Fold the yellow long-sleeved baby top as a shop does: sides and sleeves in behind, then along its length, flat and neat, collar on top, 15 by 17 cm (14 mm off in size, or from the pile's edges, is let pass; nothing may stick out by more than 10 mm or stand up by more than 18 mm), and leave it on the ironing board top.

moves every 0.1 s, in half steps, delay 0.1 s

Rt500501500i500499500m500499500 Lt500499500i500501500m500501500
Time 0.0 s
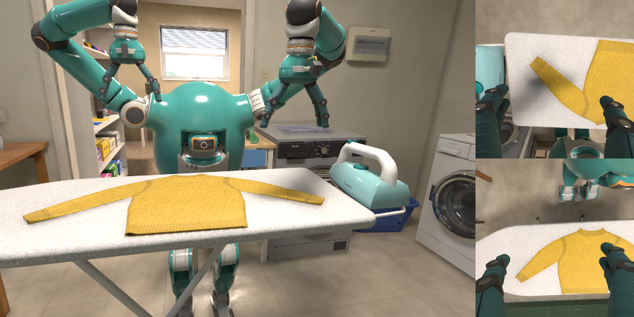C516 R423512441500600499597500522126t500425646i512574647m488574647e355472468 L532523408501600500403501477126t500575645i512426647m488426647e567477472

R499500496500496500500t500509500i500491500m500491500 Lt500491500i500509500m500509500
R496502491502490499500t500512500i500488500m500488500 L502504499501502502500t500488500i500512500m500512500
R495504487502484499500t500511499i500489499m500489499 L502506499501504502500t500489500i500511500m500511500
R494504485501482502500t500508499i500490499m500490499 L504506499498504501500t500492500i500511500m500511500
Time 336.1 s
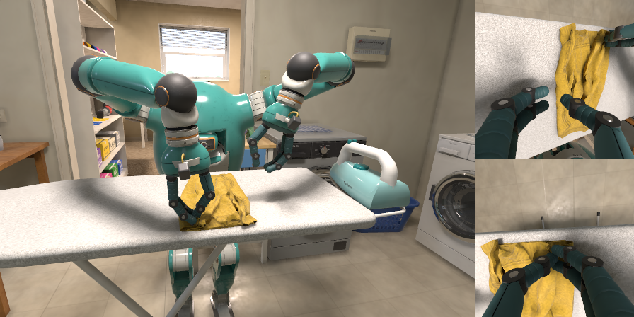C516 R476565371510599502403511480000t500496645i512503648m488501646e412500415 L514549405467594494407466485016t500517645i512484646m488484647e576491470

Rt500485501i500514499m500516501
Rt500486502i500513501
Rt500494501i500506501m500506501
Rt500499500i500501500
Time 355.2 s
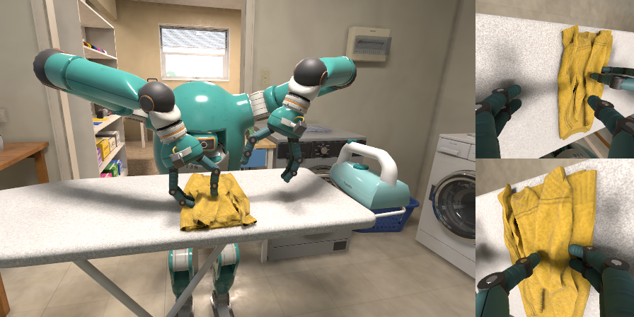C516 R477564393537593506408537485040t500471645i512528646m488528647e389496418 L516551404463593494408463486091t500554646i512447646m488445647e577493471

R506502500 Li500513500m500511500
R505502502 Li500512500m500511500
R504500500 Lt500497500i500512500m500511500
R503496501 Lt500494500i500511500m500512500
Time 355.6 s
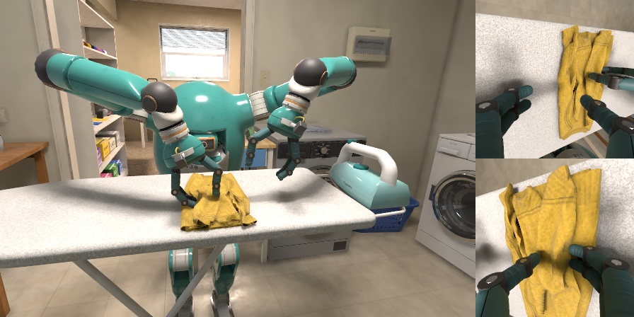C516 R478564393537593506408537485040t500471645i512528646m488528647e390496418 L516551404463593494408463486068t500545645i512462646m488459647e577493471

R502492499 Lt500491500i500505500m500511500
R500492500 L497502499t500488500i500505500m500505500
R500492500 L493502498t500492500i500501500
R497490499 L491504499t500494499i500508499m500507499
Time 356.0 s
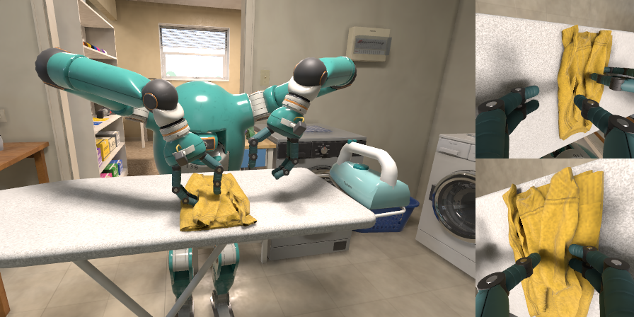C516 R479563393537593506409538485040t500471645i512528646m488528647e390496418 L516551404463593494408463486050t500536646i512470647m488470647e577493471

R496488500 L489504500t500497500i500501500m500502500
R496486500 L489504498501500502500t500493499i500504499m500505499
R493484498 L487504499t500485496i500509497m500510497
R492484497 L487506499t500499500i500498500m500499500
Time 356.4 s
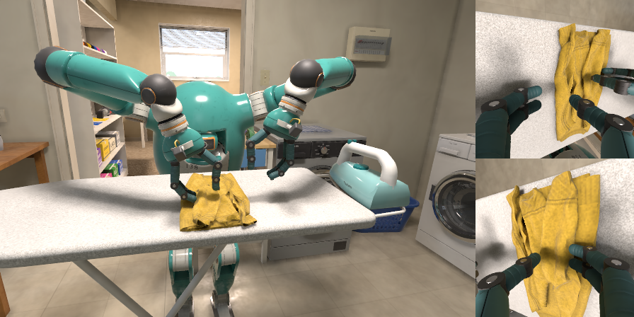C516 R478560393537593506409538485040t500471645i512528646m488528647e389495419 L513552403462592494409462485036t500528645i512475646m488474646e577493470

R489484498 L487506499
R483484500 L487506499499500503500t500507502i500494502
R475482503 L485506499
R466482507 L485504499
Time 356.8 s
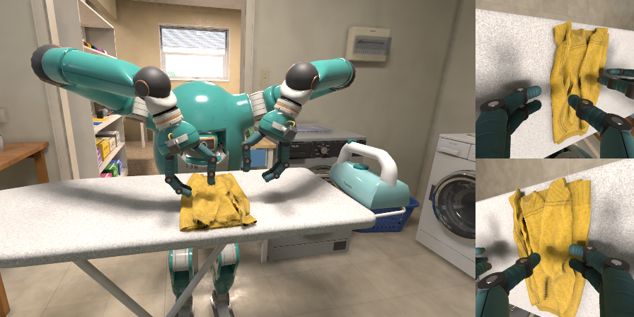C516 R475557392537593506409538485040t500471645i512528646m488528647e387494420 L510553403461592494409461486038t500528645i512473646m488473646e576494468

R458482508e462486519 L487504499
R452482508 L487504499
R448482509 L487506499501500502500
R445486508 L487506499
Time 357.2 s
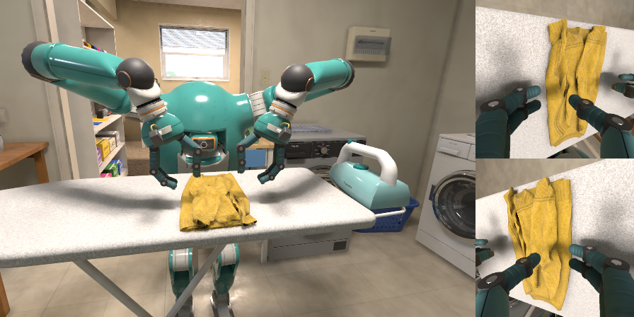C516 R465553394537593506409538485040t500471645i512528646m488528647e379491423 L507554403461592494409461486039t500529645i512472647m488473647e574494467

R447486508 L489504498
R454488509 L491502499
R462488508 L494502500
R478494504 L496502500
